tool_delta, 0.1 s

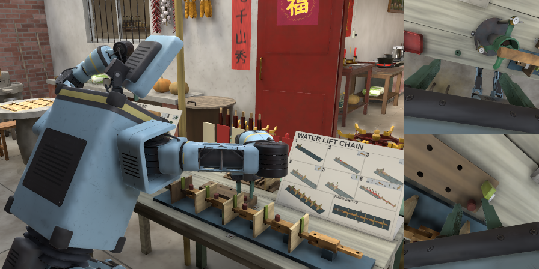R 154 609 1221, 0 100 0, 100 0 9, 37. L -341 280 1561, 0 100 0, 77 0 -64, 110. Base. Camera 648, -1 29 96, 100 2 0

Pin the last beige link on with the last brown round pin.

R500500508500500500500 L500500500 B500500500
